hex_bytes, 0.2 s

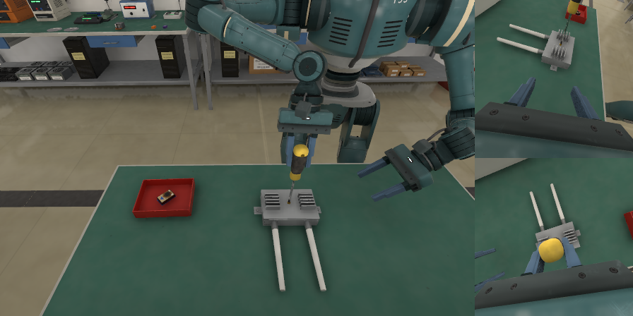R 139 394 405, -5 92 -39, -99 -1 10, 33. L 342 488 409, -78 62 -6, -8 0 100, 70. Base. Camera 591, -1 69 73, 100 1 0

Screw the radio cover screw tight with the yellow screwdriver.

8127F280761B7F6C69FFF8008008008008008005C1800800800
